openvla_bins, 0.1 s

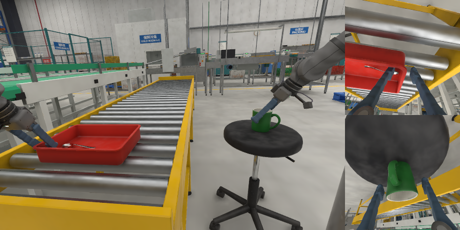R 409 4 768, -35 68 65, -73 24 -64, 112. L -454 108 591, 11 68 73, -99 1 15, 46. Camera 304, -5 -95 -30

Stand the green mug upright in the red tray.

128 128 128 128 128 128 148 128 128 128 128 128 128 12
